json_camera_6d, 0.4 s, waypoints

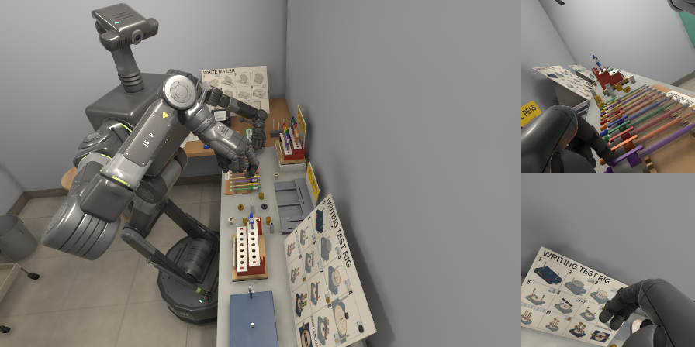R -59 -10 671, 4 74 67, 97 13 -21, 43, tips 15 18 124, 24 76 126, 6 76 126, -10 40 66, -21 39 59. L -38 -113 1473, -12 98 17, -5 -18 98, 3, tips 15 -33 124, 16 -59 125, 6 -43 74, -10 -40 65, -21 -40 59. Base. Camera 928, -4 -74 -67
{"right": {"position": [-0.059, -0.010, 0.671], "rotation": [0.245, -0.655, 0.715, 0.969, 0.133, -0.211], "gripper": 0.043, "thumb": [0.015, 0.018, 0.124], "index": [0.024, 0.076, 0.126], "middle": [0.006, 0.076, 0.126], "ring": [-0.010, 0.040, 0.066], "little": [-0.021, 0.039, 0.059]}, "left": {"position": [-0.038, -0.113, 1.473], "rotation": [-0.992, -0.110, -0.069, -0.049, -0.180, 0.983], "gripper": 0.003, "thumb": [0.015, -0.033, 0.124], "index": [0.016, -0.059, 0.125], "middle": [0.006, -0.043, 0.074], "ring": [-0.010, -0.040, 0.065], "little": [-0.021, -0.040, 0.059]}, "base": [0.000, 0.000, 0.000]}

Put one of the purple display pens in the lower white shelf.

{"right": {"position": [-0.059, -0.010, 0.671], "rotation": [0.245, -0.656, 0.714, 0.969, 0.133, -0.210], "gripper": 0.044, "thumb": [0.015, 0.018, 0.124], "index": [0.024, 0.076, 0.126], "middle": [0.006, 0.076, 0.126], "ring": [-0.010, 0.040, 0.066], "little": [-0.021, 0.039, 0.059]}, "left": {"position": [-0.039, -0.118, 1.467], "rotation": [-0.992, -0.118, -0.044, -0.016, -0.228, 0.974], "gripper": 0.002, "thumb": [0.015, -0.034, 0.124], "index": [0.016, -0.058, 0.125], "middle": [0.007, -0.043, 0.073], "ring": [-0.010, -0.040, 0.064], "little": [-0.022, -0.040, 0.058]}, "base": [0.000, 0.000, 0.000]}
